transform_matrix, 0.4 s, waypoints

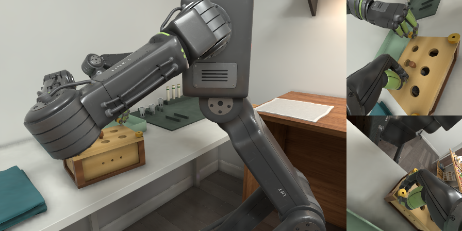R 374 -53 893, -1 -1 -100, -90 43 0, 17, tips 15 30 124, 24 61 125, 6 61 125, -10 43 56, -22 42 51. L 418 100 880, 0 -1 -100, -27 96 -1, 0, tips 12 -43 123, 18 -50 125, 4 -48 124, -10 -43 56, -22 -41 51. Base. Camera -26 768 1192, 22 -92 -31, -97 -22 -3
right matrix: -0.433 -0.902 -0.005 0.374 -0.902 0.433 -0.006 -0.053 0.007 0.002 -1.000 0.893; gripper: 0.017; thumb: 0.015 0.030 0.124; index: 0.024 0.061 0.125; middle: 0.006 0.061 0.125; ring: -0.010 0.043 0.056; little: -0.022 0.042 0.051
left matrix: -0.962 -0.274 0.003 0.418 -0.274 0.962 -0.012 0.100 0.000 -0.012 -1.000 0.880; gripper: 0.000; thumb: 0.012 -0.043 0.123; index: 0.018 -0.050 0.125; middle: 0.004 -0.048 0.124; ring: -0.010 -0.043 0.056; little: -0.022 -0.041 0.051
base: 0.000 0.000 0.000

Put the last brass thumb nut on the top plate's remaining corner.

right matrix: -0.433 -0.902 -0.005 0.374 -0.902 0.433 -0.006 -0.053 0.008 0.002 -1.000 0.884; gripper: 0.002; thumb: 0.016 0.047 0.119; index: 0.022 0.052 0.122; middle: 0.006 0.052 0.121; little: -0.021 0.041 0.051
left matrix: -0.961 -0.276 0.000 0.418 -0.276 0.961 -0.011 0.101 0.003 -0.011 -1.000 0.874; thumb: 0.018 -0.068 0.111; index: 0.019 -0.037 0.119; middle: 0.005 -0.038 0.118; ring: -0.011 -0.043 0.056
